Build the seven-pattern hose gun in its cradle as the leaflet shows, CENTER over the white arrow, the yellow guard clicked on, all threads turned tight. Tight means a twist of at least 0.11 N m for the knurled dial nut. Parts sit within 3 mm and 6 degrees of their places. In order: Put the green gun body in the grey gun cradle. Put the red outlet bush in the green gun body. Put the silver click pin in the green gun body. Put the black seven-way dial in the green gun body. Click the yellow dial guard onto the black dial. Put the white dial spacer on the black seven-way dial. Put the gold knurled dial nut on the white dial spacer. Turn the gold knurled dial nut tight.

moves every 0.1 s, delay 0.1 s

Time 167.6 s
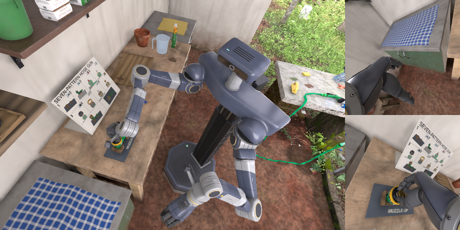C554 R445716357500600499421500561015t515531624i525560625m506562625r490543556l478542551e475655418 L525707273500600500585500553096t515512623i521394624m504394625r487393622l472396602e608704276

Rt500498500i500504500m500504500
Rt500496500i500507500m500506500r500500501l500500501
Rt500493500i500508500m500507500r500500503l500498504
Rt500494500i499506500r500499503l500499503
Rr500498506l501498505
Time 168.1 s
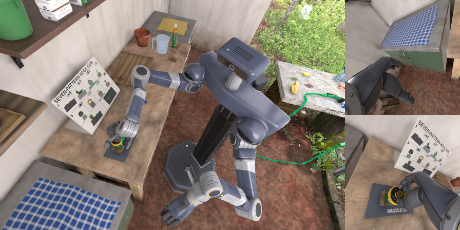C554 R445716357500600500421500562028t515526625i525568625m506569625r490542557l478541552e475655418 L525707273500600500585500553096t515512623i521394624m504394625r487393622l472396602e608704276

Rr500499504l500500503
R500499501500494500500r500500504l500500503
R500499501499475500500r500500502
R500500501499458500500r500500502l501500501
R501500501500452500500r500500502l501500501e501494544
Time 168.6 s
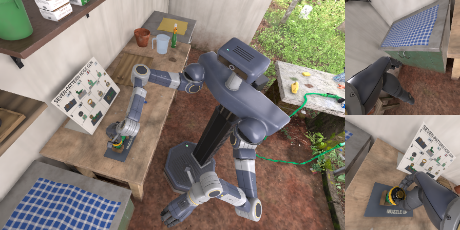C554 R445716357500600500408500539034t515522625i524571626m506571625r490541564l478540558e474654427 L525707273500600500585500553096t515512623i521394624m504394625r487393622l472396602e608704276

R501499501500451500500
R501499501500451500500r500499501l500499501e505504547
R501500500499451500500
R501499500499454500500e507510535
R501499500499458500500e507507527
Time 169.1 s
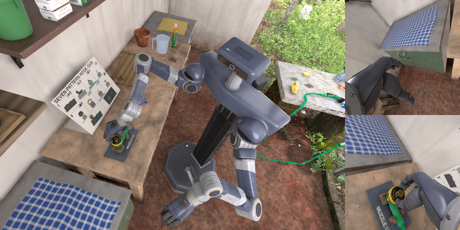C554 R445716357500600501410501457034t515522625i524571626m506571625r490540566l478539559e475655447 L525707273500600500585500553096t515512623i521394624m504394625r487393622l472396602e608704276

R501499500499460500500
R500499500499461500500
R500499501499462500500
R501500501500461500500e496526495
R501500501500459500500e494520485
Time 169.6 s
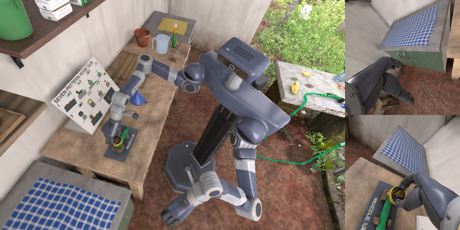C554 R445716356500600500465500406034t515522625i524571626m506571625r490540566l478539559e477665456 L525707273500600500585500553096t515512623i521394624m504394625r487393622l472396602e608704276

R502499500500456500500
R502500500500452500500e490513463
R502500501500450500500
R502500501500450500500
R502499501500451500500e496491439
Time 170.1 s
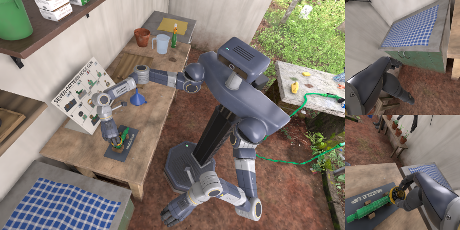C554 R446716356500600500548500412034t515522625i524571626m506571625r490540566l478539559e473673440 L525707273500600500585500553096t515512623i521394624m504394625r487393622l472396602e608703276

R501499501500453501500
R501499501501467501500
hold
R501499503501498501500
Rt500502500i500498500m500498500
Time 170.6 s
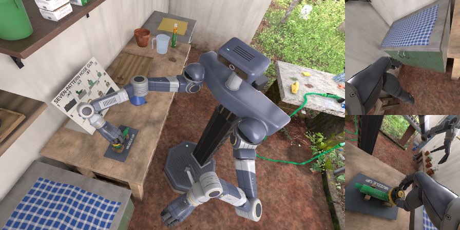C554 R446716356501600500592499461034t515522625i524571626m506571625r490540566l478539559e474670416 L525707273500600500585500553096t515512623i521394624m504394625r487393622l472396602e608704276

R501499502t500506500i500494500m500495500
Rm500495500
Rt500505500i500494500m500495500
Rt500505500i500494500m500495500
Ri500494500m500495500
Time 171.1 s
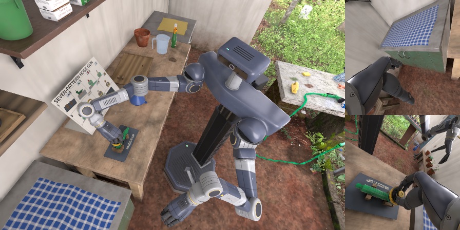C554 R446716356500600500592500461022t515528625i524565626m506566625r490540566l478539559e474669416 L525707273500600500585500553096t515512623i521394624m504394625r487393622l472396602e608704276

Rt499505500i500494500m500495500
Rt499500500i500494500m500497500
Rt500503499i500498499
Rt501509497i499498498m500497498r500500499l501500499
Rt502515496i499496498m500495498r500500497l501500497
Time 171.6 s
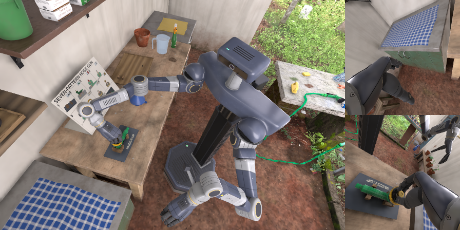C554 R446716357500600500592500461015t515529625i524558626m506561626r490540566l478539559e474669416 L525707273500600500585500553096t515512623i521394624m504394625r487393622l472396602e608704276

Rt502515496i499494498m500494497
Rr500500497l501500497
Rt501513496i498493498m499493497r500500497
Rr500500497l501501498
Rr500500497l500500498
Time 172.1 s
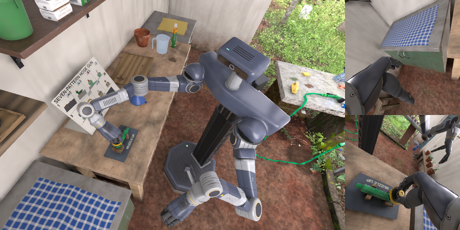C554 R446716357500600500592500461012t515532624i524559625m506561625r490540562l479539555e474669416 L525707273500600500585500553096t515512623i521394624m504394625r487393622l472396602e608704276

hold
Rt502510497i499495498m500494498r500501497l500500498
R501500501500515500500t502511497i499494498l500501498
R501500501500535500500m500494497e496508547
R500500502500546500500t502514496m500494497r499501499l500501499
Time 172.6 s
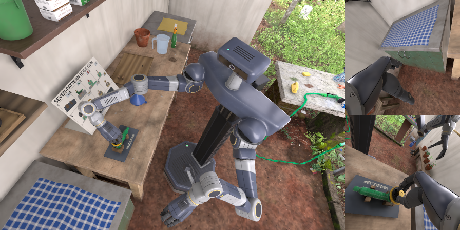C554 R446716356500600501584500446013t515532624i524558625m506561625r490541557l479540552e473670420 L525707273500600500585500553096t515512623i521394624m504394625r487393622l472396602e608704276

R500500501499550500500t502516495i498493498m500493497l500501499e504506557
R500499500499550500500t502517494i498492497m500492497r500501499
R501499500499550500500r500502499l500501500
R501499500499547501500l500501500e509485534
R501499500499542501500e508470523
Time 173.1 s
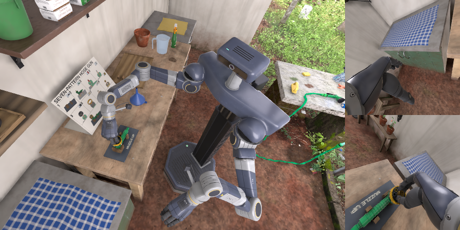C554 R445716356500600501507501400012t515532624i524559625m506561625r490543556l478541551e474672449 L525707273500600500585500553096t515512623i521394624m504394625r487393622l472396602e608704276

R500499501499540500500e506461510
R500499501499538499500
R501500501500537500500e501479494
R501500501500538500500e497496490
R500499501500541500500t501515496
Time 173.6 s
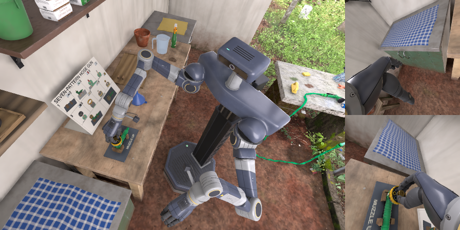C554 R445716356500600500438500422012t515533624i524559625m506561625r490543556l478542551e477655455 L525707273500600500585500553096t515512623i521394624m504394625r487393622l472396602e608704276

R500500501500544500500t502516495
R500500501500547500500
R500500502500549500500t502515495e493493456
R501500503500550500500t502516495
R501500503500550500500t503513496i499493498m500493497e497501451
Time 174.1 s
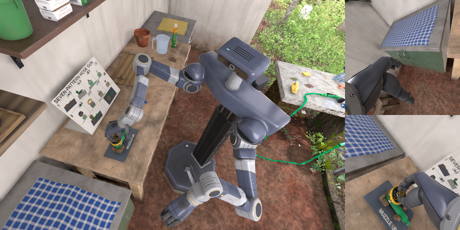C554 R445716356500600499400500507012t513533624i524558625m506561625r490543556l478542551e474651433 L525707273500600500585500553096t515512623i521394624m504394625r487393622l472396602e608704276

R501500503500550500500t504512497i499494498
R501500503501543500500t506513496i498494498m499491496
R502501503501524499500t508516495i498494498m499490496
R502502503500508499500t505517495m499489496
Ri499497499
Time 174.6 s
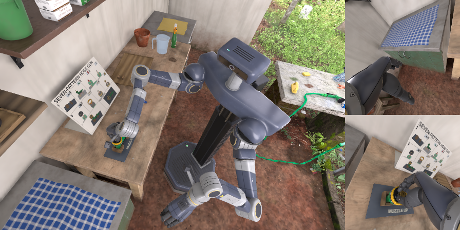C554 R445716356499600500421500562010t514533624i523555624m506562625r490543556l478542551e475654417 L525707273500600500585500553096t515512623i521394624m504394625r487393622l472396602e608704276

Rm499489495
Rt503512496i499498499m499491496
Rt501504499i500499500m500497499
R501502503t500499500i500501500m500501500
Rt500498500i500502500m500502500
Rt501497500i500504500m500503500
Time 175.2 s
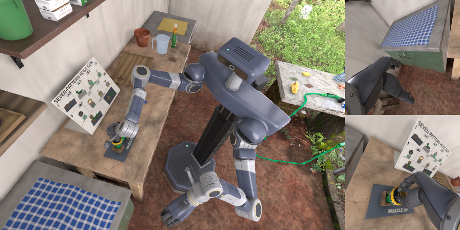C554 R445716357500600500422500562013t514531624i524556624m506563625r490543556l478542551e475654417 L525707273500600500585500553096t515512623i521394624m504394625r487393622l472396602e608704276

Rt501497500i500504500m500504500
Rt500491500i501514501m500508500r500498504l501498502
Rt500491499i500515500m500506500r500499503l500499502
Rt500495499i500510500r500498507l501498505
Rt501500500i500502500l500499504
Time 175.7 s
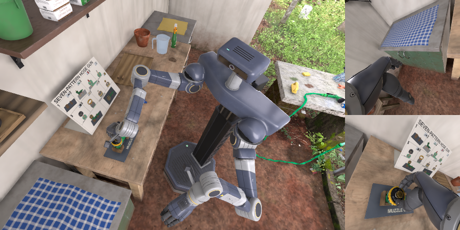C554 R445716357500600500421500562035t515521624i524571625m506571625r490542559l478541553e475654418 L525707273500600500585500553096t515512623i521394624m504394625r487393622l472396602e608704276

R501499501500496500500r500500504
R500499500500479500500r500500502l500500502e500492516
R500499500500461500500t500501500r500500502
R500499502500454500500l501500502e500494543
R501499501499452500500r500500501
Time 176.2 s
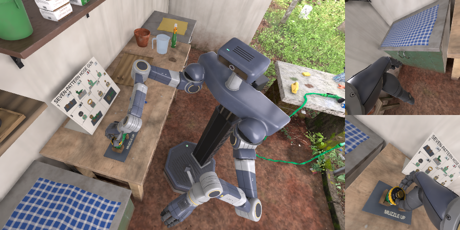C554 R445716357500600501403500526034t515522624i524572625m506572625r490540565l478539558e475652425 L525707273500600500585500553096t515512623i521394624m504394625r487393622l472396602e608704276

R501499500499451500500e504503545
R501500500499452500500l500500501
R501499500499455500500e507509538
R501499500499458500500e507507529
R500498500499470501500
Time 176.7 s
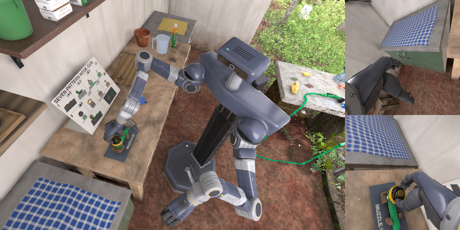C554 R445716357500600501419501441034t515522624i524572625m506572625r490540566l479539559e476653449 L525707273500600500585500553096t515512623i521394624m504394625r487393622l472396602e608704276

hold
R501499500499497500500
Rm500499500
Rt500504500i500496500m500495500
hold
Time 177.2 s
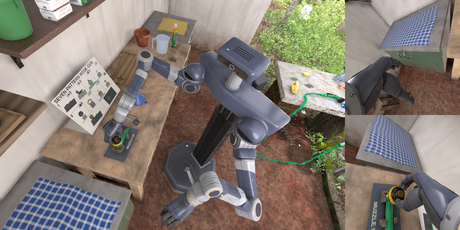C554 R445716356499600500432500427032t515523624i524571625m506570625r490540566l479539559e477655454 L525707273500600500585500553096t515512623i521394624m504394625r487393622l472396602e608704276

Rt500504500i500496500m500495500
Rt500504500i500496500m500495500
Rt500504500i500496500m500495500
Rt500504500i500496500m500495500
Rt500504500i500496500m500495500
